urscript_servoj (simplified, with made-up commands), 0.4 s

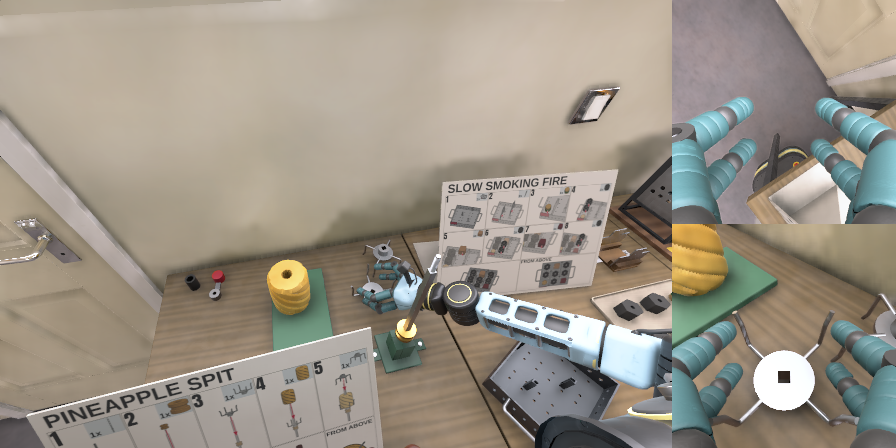R joints 11 60 -52 99 130 -6 6, 481 -192 59, 64 60 -48, 68 -73 0, 68, tips 19 -42 131, 19 42 131, -19 42 131, -19 -42 131. L joints 91 116 -77 125 -101 92 -28, 317 536 339, 20 29 -94, 82 -57 0, 44, tips 18 30 131, 19 -30 131, -19 -30 131, -19 30 131. Torso joints 808. Base. Head -13 47. Camera 130 -17 688, 67 -15 -73, -22 -98 0
right: servoj([0.1864, 1.0406, -0.9016, 1.7229, 2.2639, -0.1075, 0.1129])
right: rq_move(99)
right: set_thumb([0.019, -0.042, 0.131])
right: set_index([0.019, 0.042, 0.131])
right: set_middle([-0.019, 0.042, 0.131])
right: set_ring([-0.019, -0.042, 0.131])
left: servoj([1.5802, 2.0316, -1.3377, 2.1875, -1.7583, 1.6068, -0.4809])
left: rq_move(154)
left: set_thumb([0.018, 0.030, 0.131])
left: set_index([0.019, -0.030, 0.131])
left: set_middle([-0.019, -0.030, 0.131])
left: set_ring([-0.019, 0.030, 0.131])
set_torso([0.808])
set_base([0.000, 0.000, 0.0000])
set_head([-0.2194, 0.8174])

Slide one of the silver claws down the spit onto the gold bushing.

right: servoj([0.1325, 0.9727, -0.8421, 1.6577, 2.2724, -0.1406, 0.0407])
right: set_thumb([0.019, -0.043, 0.131])
right: set_middle([-0.019, 0.043, 0.131])
right: set_ring([-0.019, -0.043, 0.131])
left: set_middle([-0.019, -0.031, 0.131])
left: set_ring([-0.019, 0.031, 0.131])
